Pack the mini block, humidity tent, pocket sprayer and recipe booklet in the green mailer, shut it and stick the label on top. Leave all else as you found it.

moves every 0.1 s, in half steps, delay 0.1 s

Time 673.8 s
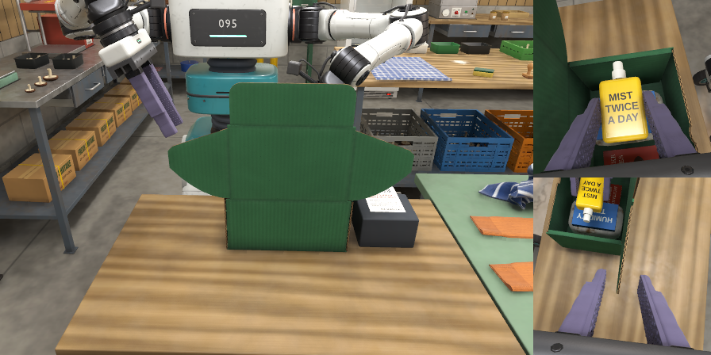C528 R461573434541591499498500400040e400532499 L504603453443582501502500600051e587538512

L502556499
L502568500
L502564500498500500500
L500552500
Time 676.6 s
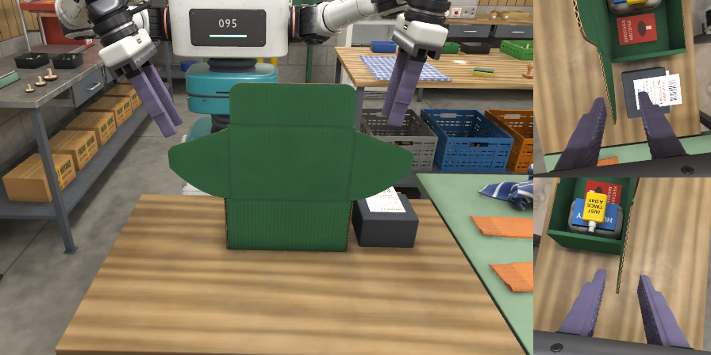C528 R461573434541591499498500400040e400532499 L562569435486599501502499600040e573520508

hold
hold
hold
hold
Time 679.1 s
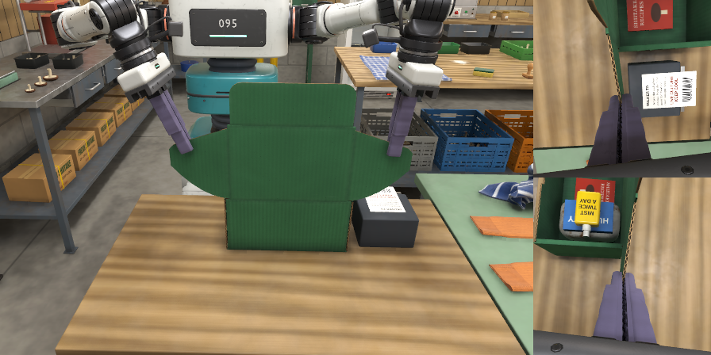C528 R466584437540592494485500401002e395538500 L563584434492600499491500600002e578525509

R512500532500552498500 L489500534500448500500
R518500534502558499500 L485500535502442500500
R523500533502560499500 L481500534502440500500e524482529
R525500531502560500500 L475500533502440500500
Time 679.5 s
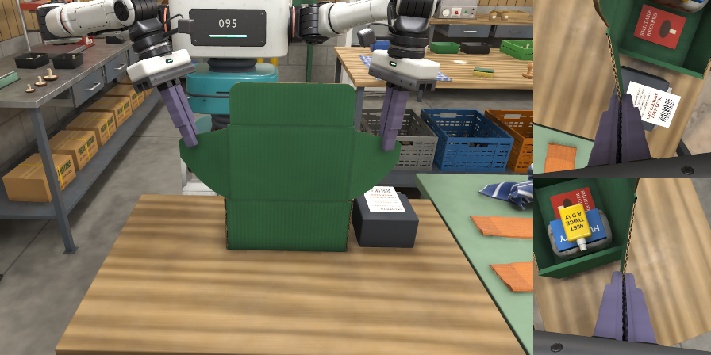C528 R469584444535591478449499414002e386536503 L561584441493600495454501589002e587523516

R528500528502560500500 L472500530502440500500
R533500525502560500500e542466490 L470500528500442500500
R534500521502558500500e552466489 L467500523500442500500
R535500515502556500500 L466500518502444500500
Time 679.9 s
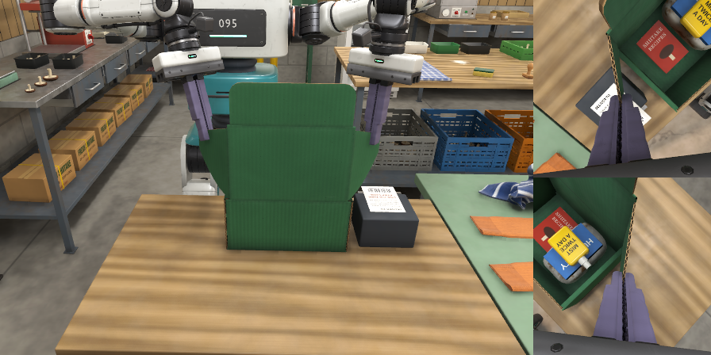C528 R475584450522591465416499446002e391530502 L555584448495600492419501559002e591520521

R534500513500554500500 L465500514500446500500
R532502510498548500500 L468502512498452501500
R529504509496542499500 L470504511496458501500
R523506508492534498500 L477506511493466502500
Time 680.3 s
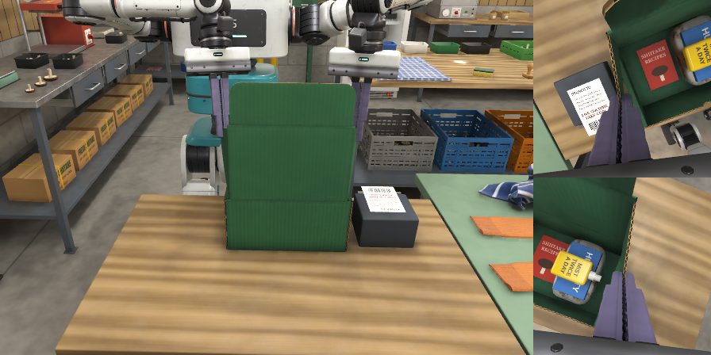C528 R482584453506591459401499484002e405525500 L548584451498600490403501522002e590517521

R518510511488524499500 L482510512487476501500
R511516515482516499500 L490516516481484501500e524494529
R507520520475510500500 L495520521477490502500e534502537
R504526524471506501500 L498526524471494501500
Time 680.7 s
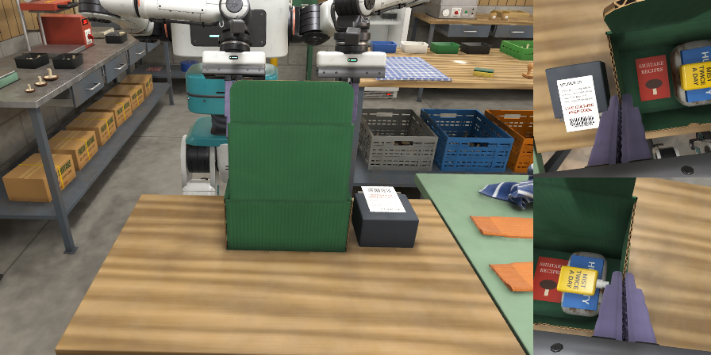C528 R486586456498586449400500504002e413523499 L544587454500598480400500502002e593516525

R502532523467502502500 L502532525467498502500
R500536523465500501500 L502538525465500501500
R498540522462500503500 L502540523465500501500e543556542
R499540520464502503500 L501542519467500502500e538562537
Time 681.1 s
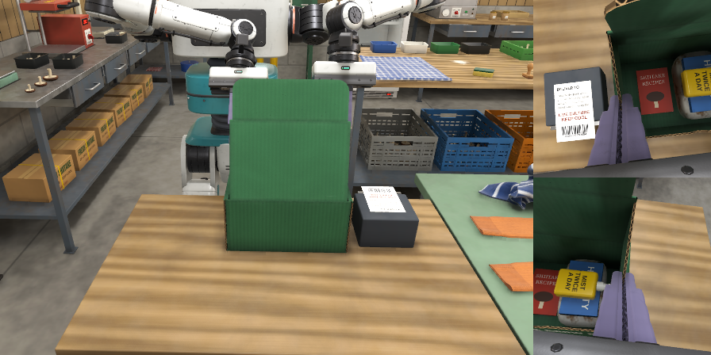C528 R487593461497570429400501506002e418524499 L544593459500589454400499500002e603522536

R500538516467502502500 L502540517469500500500e529556530
R501532513473500501500 L501534513475500502500e519548523
R500526508479500501500 L500528508481500501500e513538516
R501518504485500500500 L500520506489500501500e508526510
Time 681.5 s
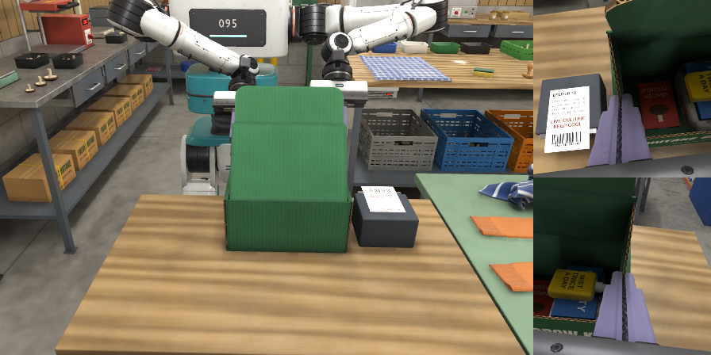C528 R487601465496548412400502505002e430530498 L544601463499573432400498500002e610535543

R501512504492500500500 L499514504494500500520e503518503
L500508502
R501502502500500500500
hold
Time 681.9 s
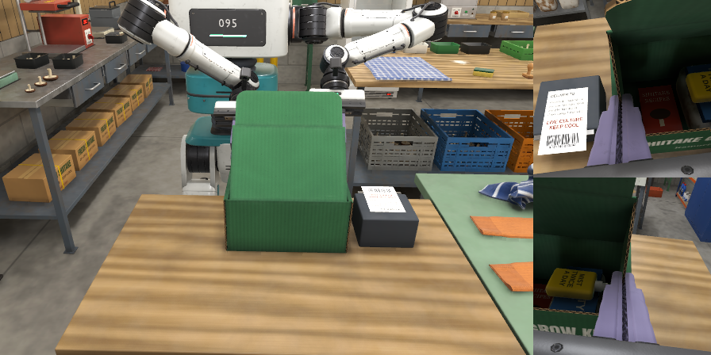C528 R487604466496540409400502505002e434534499 L544604464499567426400498500012e611540545

R500502500 L500498500
L502488509506500500500
L501476519513500499500
L501462527519502497500
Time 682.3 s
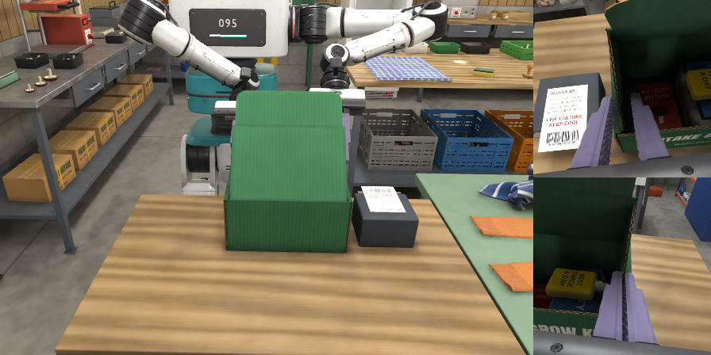C528 R487604466496540409400502505002e434534499 L544603465499569428400498500022e611539545

L504452534525506492529
L511436536528516478500
L516422533531528467500
L513406528532536463500e482438483
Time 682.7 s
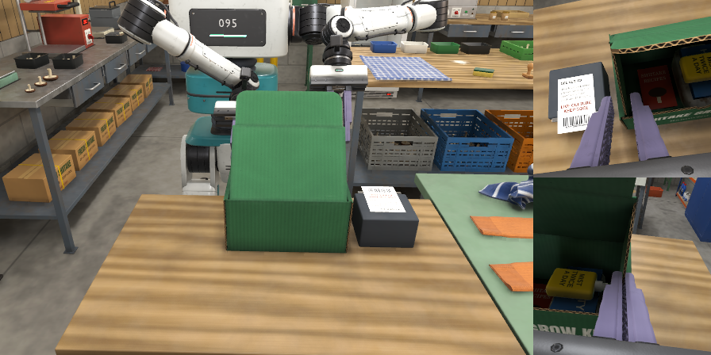C528 R487604466496540409400502505002e434534499 L545592472501581441400506506022e611533547

L509396523530542464500e474430481
L497394512528550470500
L482400497525554475500
L462418478520558485500
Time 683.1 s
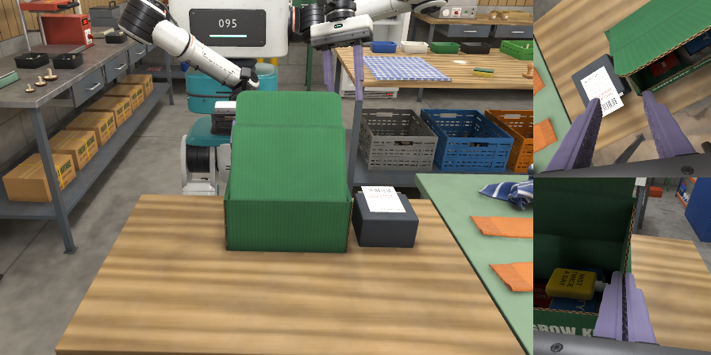C528 R487604466496540409400502505002e434534499 L547570477507591459412525540051e606520543

L448440462517564492500
L435468448511570497500
L425492438508572502500e455488443
L422516435505572503500e455502441
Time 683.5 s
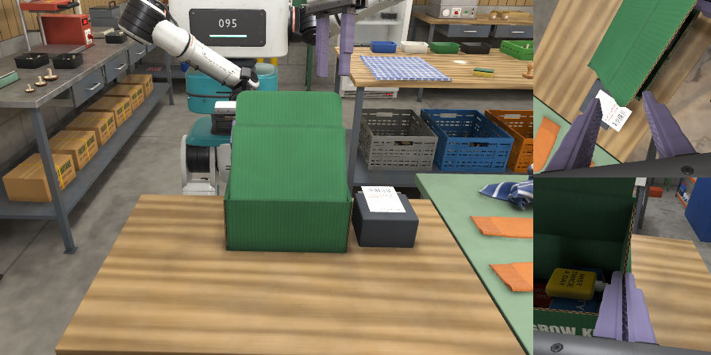C528 R487604466496540409400502505002e435534499 L536557469497595470444523579051e596512533

L427530438501572502500e457514442
L443536455498562501500
L461532474496548501500
L482526497498528500500
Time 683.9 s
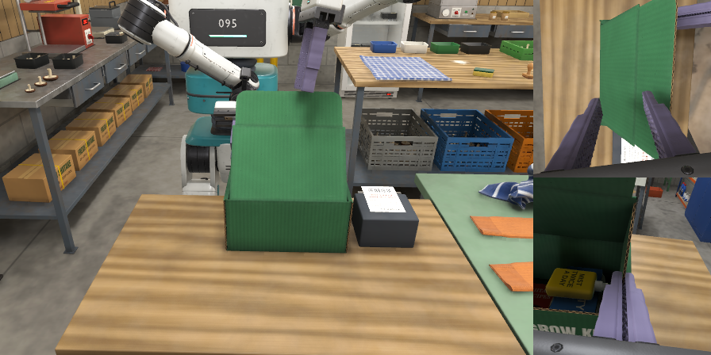C528 R487604466496540409400502505002e435534499 L520562457482596479490519598051e587514520

L496524516498510500500
L501528529
L503532536496500501500
L504538534496500501500
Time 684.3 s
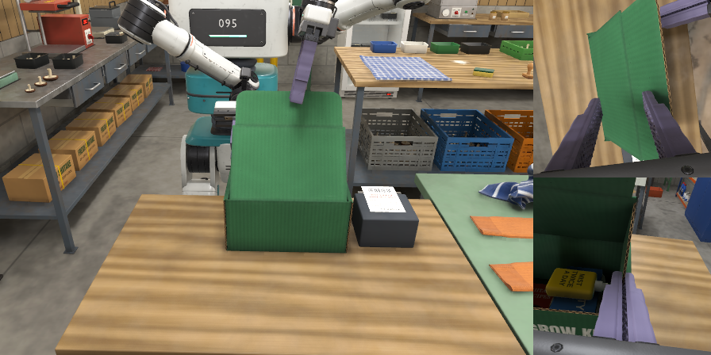C528 R487604466496540409400502505002e434534499 L518567459479596480503521598051e589517520

L503546530496500499500
L503554519496500499500
L502558509498500500500
L501556494498500500500e506514500
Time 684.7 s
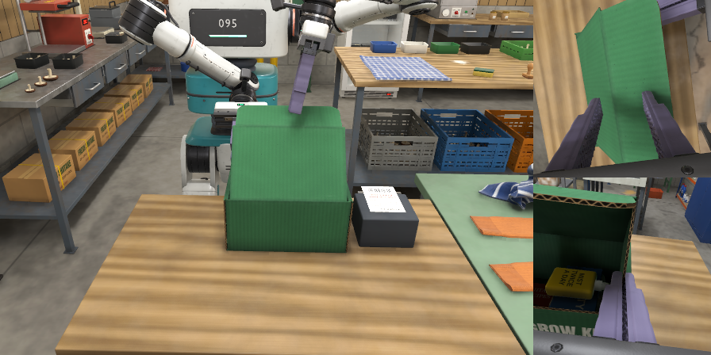C528 R487604466496540408400502505002e435534499 L518576465479594475503526596050e594521524

L503554482496500499500
L501546471494500499500
L503538466494500499500
L502524476
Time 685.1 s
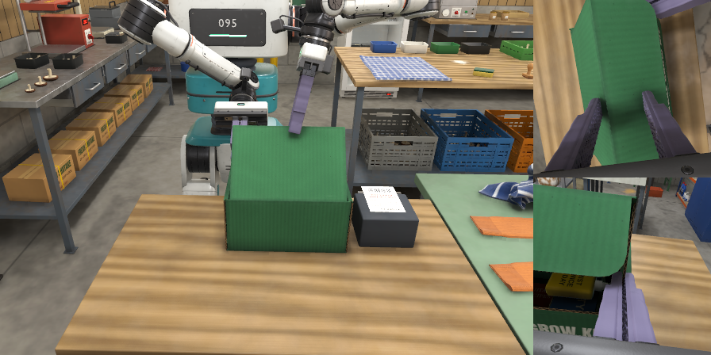C528 R487604466496540409400502505002e435534499 L518586462479594472503529596051e595524523

hold
L501506496
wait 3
R500502500
hold
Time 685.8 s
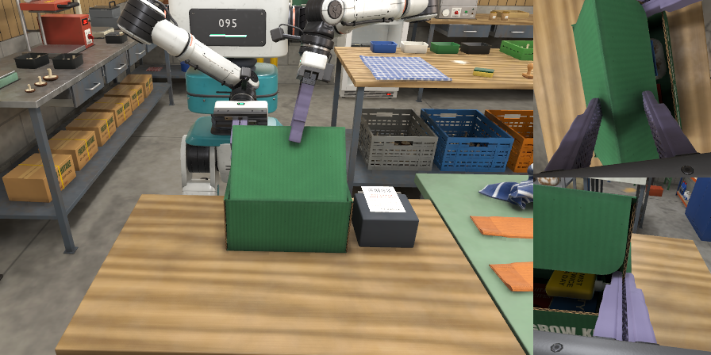C528 R487604466496541409400502505002e434534499 L518588459479593471503531595051e594525522

hold
R500502500500502500514
hold
hold
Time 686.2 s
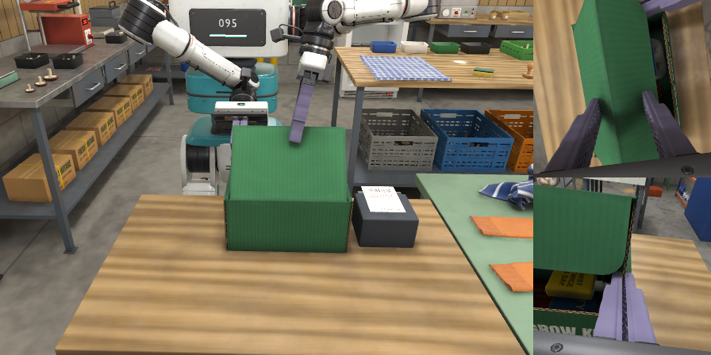C528 R487604466496540409400502506002e435534499 L518588459479593471503530595051e594525522

hold
hold
hold
R501496513
R502486533
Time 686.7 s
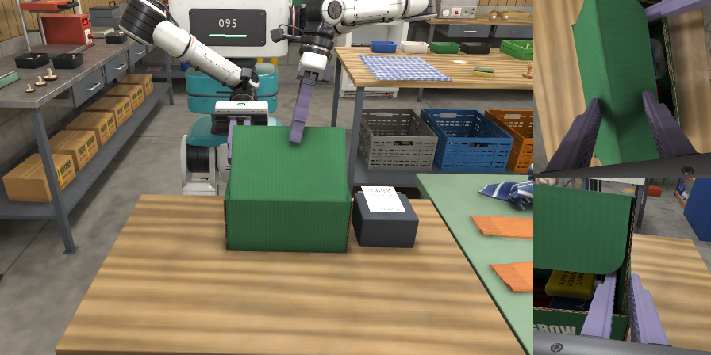C528 R487604466496541409400502506016e435534499 L518588459479593471503530595051e594525522

R501480544503502497493
R500482539508504492500
R490484524519510480500e471476499 L502510499492500500500
R477486509532520465500e435462496 L503522505479498501500
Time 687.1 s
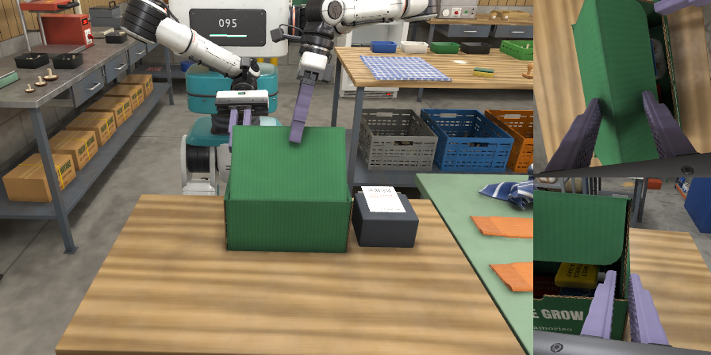C528 R487600475496545411401507508008e435534499 L518589459479593470503531595051e594525522

R470486496540528455500e395478492 L503532511470498503500
R468488488546530448500e370510494 L504540516467500502500
R468490479547532446500e366536501 L504542516465500499500
R470492472546534448500e375538512 L503542513465498499500
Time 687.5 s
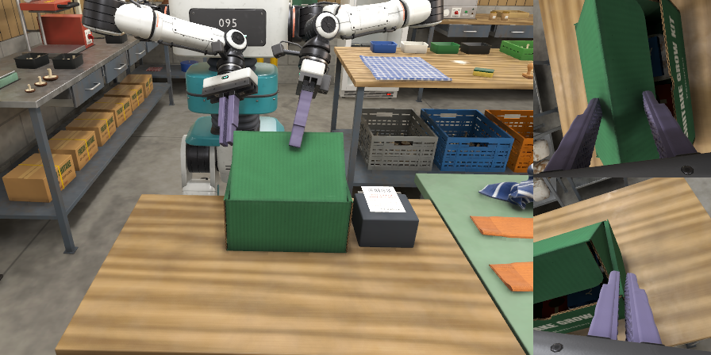C528 R480597474500572430413534535007e415530497 L518595462478583450503552585052e600529528

R473494466544538449500 L500536515477500502500
R479494462543542451500 L501526519495500503500
R482498458543544453500 L502522525513500499500
R484498457542544455500 L501522529527500499500
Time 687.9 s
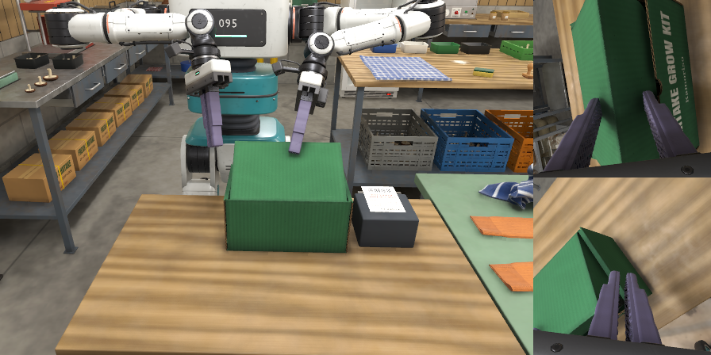C528 R475595466514589456445544571007e392538501 L519601466477577440502562578052e604536531

R484498457542546455500 L499524527535500499500
R485494455542546455500 L500528525537500499500e484482481
R486492451542546457500 L501530519531500500500
R485492447541544459500e485522509 L501530513525500498500
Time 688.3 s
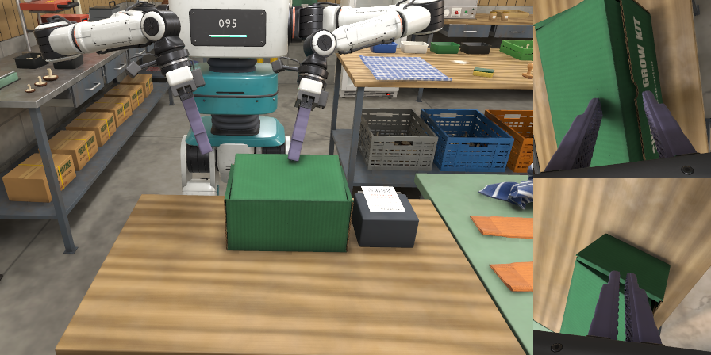C528 R471594456534592479487527595007e383546504 L519607472478589460502541591051e602533529

R486492449536538464500e490514506 L500528506519500499500
R489494456526528471500 L500526502
R495496472515516483500 L500506500
R499498489506506493500 L500472500
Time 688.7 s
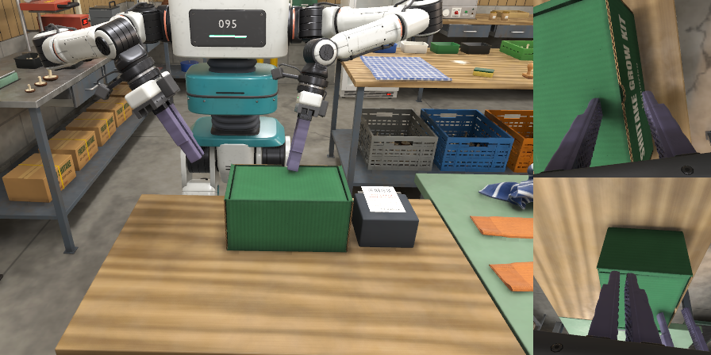C528 R468593446552585490516502599007e381551505 L519612473478593470503531595051e599533526

L506456500503492505517
L514464502513476514500
L529474501523458524500
L543476501531446531500e533508548
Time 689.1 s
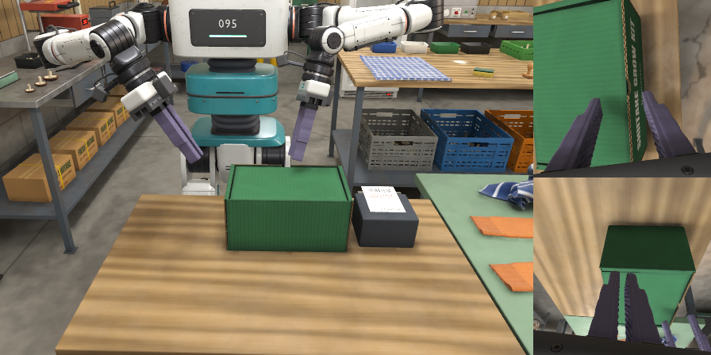C528 R468593445554584491517500598007e381551505 L521605473475593473489525596051e601532528

L553476501539440535500
R500500500 L558478500543440536500
L560484501545442534500
L558488500547444533500
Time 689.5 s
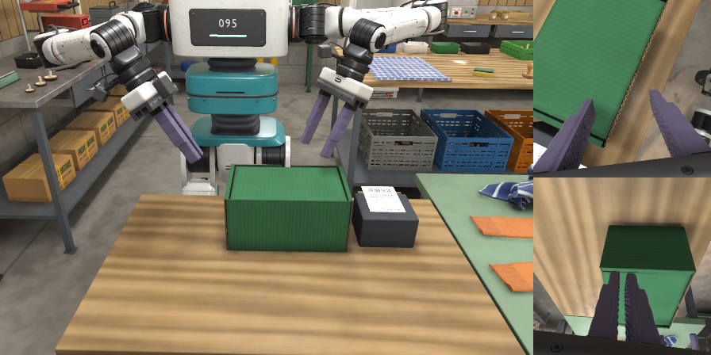C528 R468593445553584490517500598007e381551505 L533600473460590486445488583068e608535539

L556492500551446534500
L556498500553448536500
L555504502552450538500
L557512504552452538500
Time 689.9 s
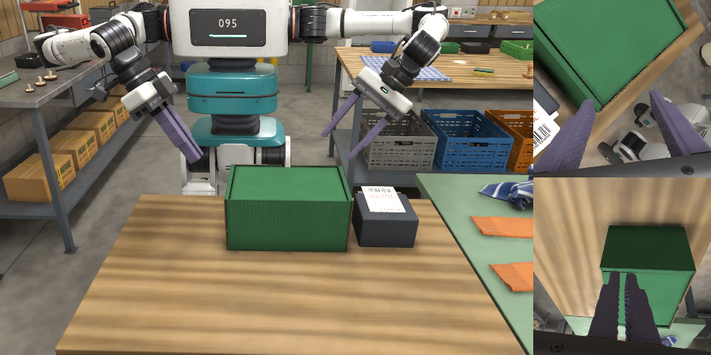C528 R468593445553584490517500598007e381551505 L545598474439579499428445542068e611540545

L558520507550450540500
L563526506545448542500
L569532505539444541500
L574536502536440538500
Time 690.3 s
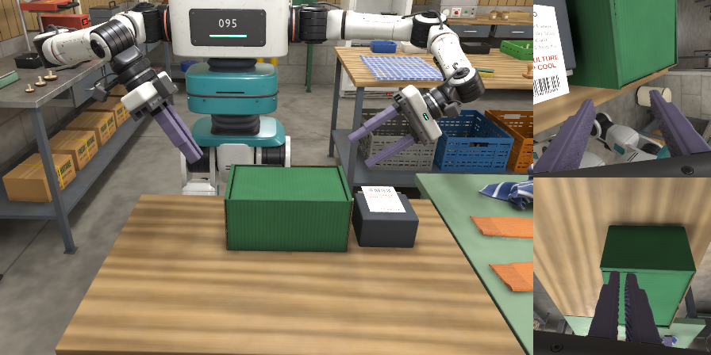C528 R468593445553584490517500598007e381551505 L559603475417556496445417490068e612545549

L575538498534436537500
L576540495530436535500
L568538491526444529500
L552530489519456521500
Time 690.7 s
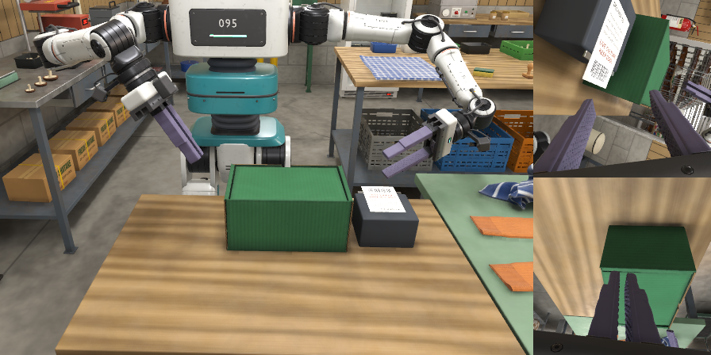C528 R468593445553584490517500598007e381551505 L576612474413536466483414451068e615549559

L531518491514472512500
L513508497
L502500499500498500500
hold
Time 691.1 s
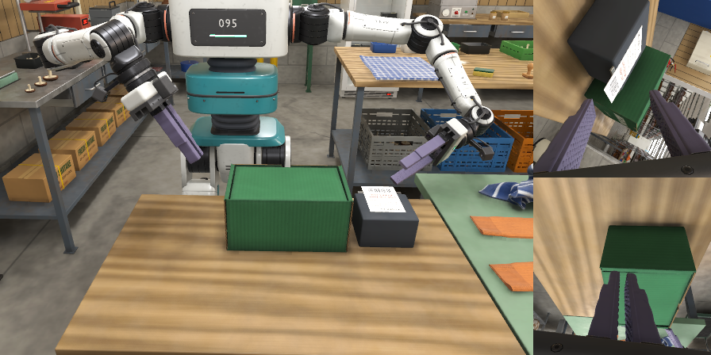C528 R468593445553584490517500598007e381551505 L582615473417533454499418443068e615550561

hold
hold
hold
R500498500
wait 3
L480506489
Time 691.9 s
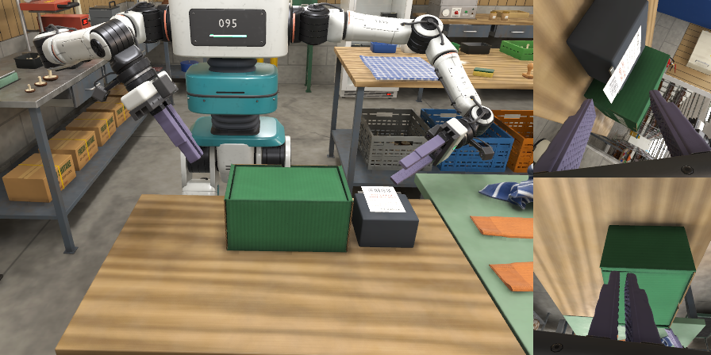C528 R468593445553584490517500598007e381551505 L582615473417533454499418443068e615550561

L460514478
L453516476502502500500
L458512479502502500460e497502472
L476506488500500500460
